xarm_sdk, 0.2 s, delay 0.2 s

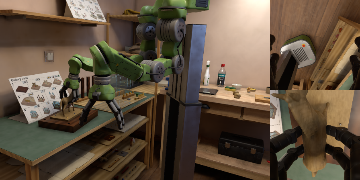R 587 -165 961, 23 -14 -96, -83 50 -27, 32, tips 19 -25 146, 18 23 146, -18 21 146, -18 -22 146. L 440 450 1045, 0 0 -100, 92 -39 0, 126, tips 18 74 147, 18 -74 147, -18 -74 147, -18 74 147. Base. Camera 524 1223 1356, -25 -94 -23, -97 25 4
right.set_servo_cartesian([586.8, -165.1, 960.5, -164.6, -0.2, -121.0])
right.set_gripper_position(214)
right.move_thumb(18.7, -24.9, 146.4)
right.move_index(18.4, 22.8, 146.0)
right.move_middle(-18.4, 21.4, 145.8)
right.move_ring(-18.4, -22.5, 146.4)
left.set_servo_cartesian([439.9, 449.6, 1045.4, -179.8, 0.2, 66.8])
left.set_gripper_position(850)
left.move_thumb(18.4, 74.0, 146.6)
left.move_index(18.4, -74.1, 146.5)
left.move_middle(-18.4, -74.1, 146.5)
left.move_ring(-18.4, 74.1, 146.5)
base.move(0.0, 0.0, 0.0)

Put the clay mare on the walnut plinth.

right.set_servo_cartesian([585.5, -164.5, 961.1, -164.6, -0.2, -121.0])
right.set_gripper_position(336)
right.move_thumb(18.7, -35.1, 146.1)
right.move_index(18.4, 33.1, 146.5)
right.move_middle(-18.4, 32.7, 146.3)
right.move_ring(-18.4, -34.3, 145.8)
left.set_servo_cartesian([439.8, 449.8, 1045.5, -179.9, 0.1, 66.8])
base.move(0.2, 0.0, 0.0)
